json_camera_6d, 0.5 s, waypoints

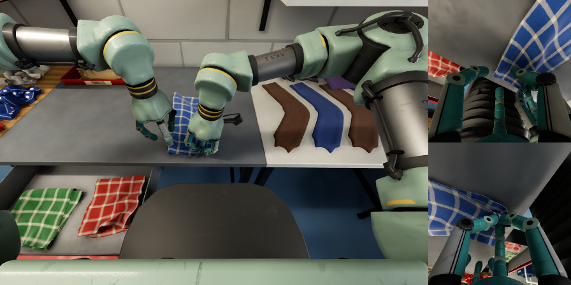R -41 17 497, -21 59 78, -21 75 -63, 3, tips 0 -11 144, 8 3 142, -8 5 142. L -146 -21 471, 5 62 79, 45 -72 54, 45, tips 0 30 147, 27 -15 147, -26 -15 147. Base. Head 0 52. Camera 1202, 0 -62 -79
{"right": {"position": [-0.041, 0.017, 0.497], "rotation": [0.955, 0.296, 0.027, -0.214, 0.748, -0.628], "gripper": 0.003, "thumb": [0.000, -0.011, 0.144], "index": [0.008, 0.003, 0.142], "middle": [-0.008, 0.005, 0.142]}, "left": {"position": [-0.146, -0.021, 0.471], "rotation": [-0.894, -0.324, 0.309, 0.445, -0.717, 0.536], "gripper": 0.045, "thumb": [0.000, 0.030, 0.147], "index": [0.027, -0.015, 0.147], "middle": [-0.026, -0.015, 0.147]}, "base": [0.000, 0.000, 0.000], "head": [-0.001, 0.902]}

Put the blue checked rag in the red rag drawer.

{"right": {"position": [-0.041, 0.017, 0.497], "rotation": [0.955, 0.297, 0.027, -0.214, 0.748, -0.628], "gripper": 0.018, "thumb": [0.000, 0.010, 0.130], "index": [-0.018, -0.010, 0.122], "middle": [0.017, -0.009, 0.122]}, "left": {"position": [-0.136, 0.009, 0.510], "rotation": [-0.931, -0.272, 0.243, 0.364, -0.738, 0.568], "gripper": 0.044, "thumb": [0.000, 0.029, 0.147], "index": [0.026, -0.015, 0.147], "middle": [-0.026, -0.015, 0.147]}, "base": [0.000, 0.000, 0.000], "head": [0.000, 0.900]}
